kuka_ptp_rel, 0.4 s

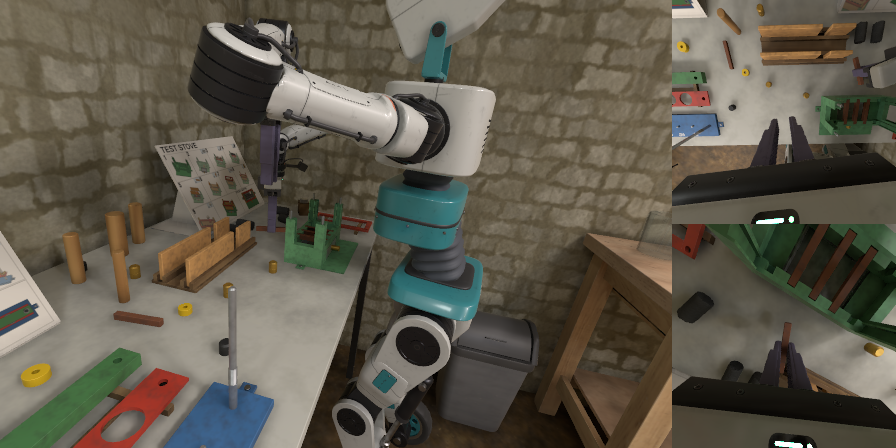R joints 91 1 -109 74 -83 72 -143, 473 36 52, 0 0 -100, -56 83 0, 11. L joints 109 67 -82 129 -68 105 84, 320 265 272, 0 1 -100, 33 -94 -1, 20. Torso joints 375. Base. Camera -88 821 430, 38 -86 -34, -90 -43 10

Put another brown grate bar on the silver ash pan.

R: PTP_REL {A1 6.39, A2 10.46, A3 0.79, A4 20.04, A5 -0.08, A6 0.71, A7 16.84}
R: GRIP(0.2)
